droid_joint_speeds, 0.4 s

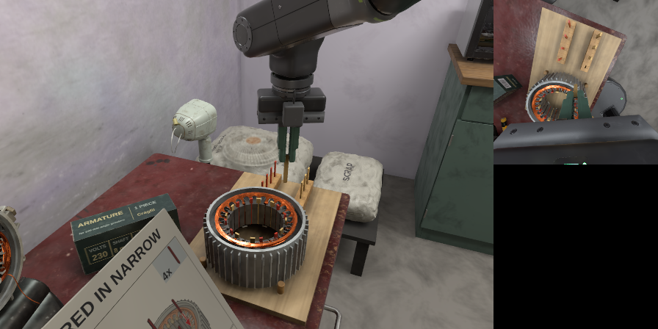R joints 1 29 83 0 68 34, 543 -74 177, 0 0 -100, -57 -82 0, 7. Torso joints 361. Camera 143 311 495, 69 -50 -52, -59 -81 -1

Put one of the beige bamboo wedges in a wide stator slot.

[-0.22, 0.00, 0.09, 0.02, -0.09, 1.15, 1.00, 0.000]
